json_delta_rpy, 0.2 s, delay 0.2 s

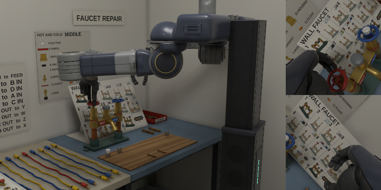R 491 -304 1091, 0 0 -100, 100 4 0, 30, tips 15 24 124, 24 69 125, 7 69 125, -10 40 66, -22 39 60. L 560 -8 1041, 0 0 -100, -76 65 0, 51, tips 15 -14 124, 24 -80 126, 6 -80 126, -10 -43 56, -22 -42 51. Base. Camera -394 1158 1380, 50 -84 -20, -86 -51 0

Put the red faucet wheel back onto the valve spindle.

{"left": {"position": {"x": 0.0, "y": 0.0, "z": -3.2}, "grip": 0.37, "thumb": {"thumb_x": 1.4, "thumb_y": 0.0, "thumb_z": 0.0}}}
